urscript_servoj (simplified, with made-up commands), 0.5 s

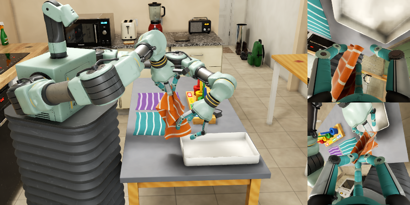R joints 107 15 -82 103 -101 82 11, 441 103 297, 10 47 -88, -54 -72 -45, 0, tips 0 -10 144, 2 4 141, -8 2 143. L joints 90 21 -97 60 -107 134 -24, 496 135 124, -58 -15 -80, 80 -31 -52, 64, tips 0 40 147, 35 -20 147, -34 -20 146. Torso joints 384. Base. Camera 799 -933 739, -35 84 -41, 93 37 -3
right: servoj([1.8731, 0.2641, -1.4384, 1.7954, -1.7608, 1.4350, 0.1976])
right: rq_move(255)
right: set_thumb([0.000, -0.010, 0.144])
right: set_index([0.002, 0.004, 0.141])
right: set_middle([-0.008, 0.002, 0.143])
left: servoj([1.5685, 0.3637, -1.6888, 1.0393, -1.8610, 2.3395, -0.4201])
left: rq_move(140)
left: set_thumb([0.000, 0.040, 0.147])
left: set_index([0.035, -0.020, 0.147])
left: set_middle([-0.034, -0.020, 0.146])
set_torso([0.384])
set_base([0.000, 0.000, 0.0000])

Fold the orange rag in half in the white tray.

right: rq_move(209)
right: set_thumb([0.000, 0.013, 0.128])
right: set_index([-0.020, -0.012, 0.119])
right: set_middle([0.021, -0.013, 0.117])
left: servoj([1.5641, 0.3697, -1.6848, 1.0483, -1.8600, 2.3332, -0.4124])
set_base([0.000, 0.000, -0.0001])
